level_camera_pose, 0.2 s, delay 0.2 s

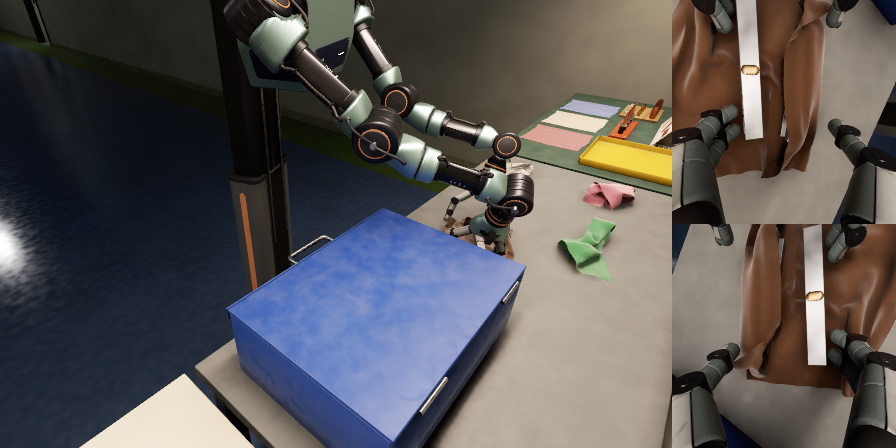R 350 603 829, -12 90 41, 96 21 -17, 99, tips 0 -59 145, 12 58 146, -12 57 146. L 375 599 945, -35 90 -24, -92 -29 25, 100, tips 0 59 146, 12 -58 147, -12 -57 147. Base. Camera 1458, 0 54 84, 100 0 0
R588651457488590541596521483099t500500500i500500500m500500500 L594650486465590476408471525100t500500500i500500500m500500500 B500500500

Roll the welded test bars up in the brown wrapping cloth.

R586650458488590541596522481100i500501500m500501500 L593650487465591476408472527100i500500501m500499500
